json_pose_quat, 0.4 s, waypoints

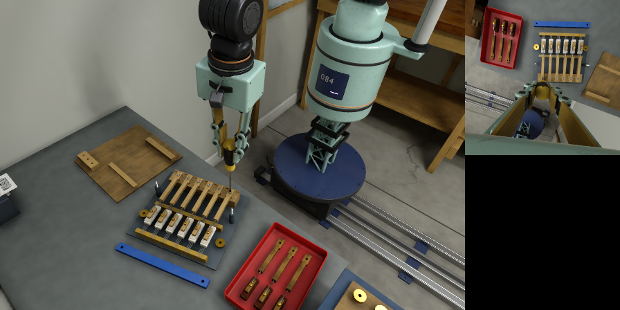R 785 49 225, 0 0 -100, 22 -98 0, 31. Base. Camera 1207 422 785, -53 -46 -72, -66 75 1
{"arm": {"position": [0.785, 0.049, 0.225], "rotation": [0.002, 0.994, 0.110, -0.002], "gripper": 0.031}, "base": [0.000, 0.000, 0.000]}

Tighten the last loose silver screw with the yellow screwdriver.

{"arm": {"position": [0.785, 0.048, 0.223], "rotation": [0.000, 0.976, -0.218, 0.001], "gripper": 0.022}}
